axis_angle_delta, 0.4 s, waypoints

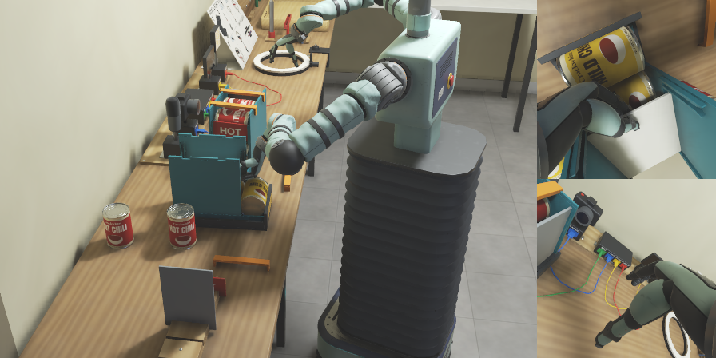R 528 -204 271, 0 0 -100, 100 0 0, 81, tips 13 -10 103, 18 89 104, 3 90 105. L 426 348 140, 68 72 -13, 11 8 99, 0, tips 13 -34 105, 18 -45 105, 4 -45 105. Base. Camera -451 1793 1177, 39 -75 -53, -89 -46 -1

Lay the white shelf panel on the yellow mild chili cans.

right position: 0.0 0.0 0.0
left position: 0.0 -0.1 -0.2; rotation: -0.36 0.93 0.00 3.6; thumb: 0.6 -4.1 -2.9; index: -0.3 2.8 -1.8; middle: 0.0 1.7 -1.1
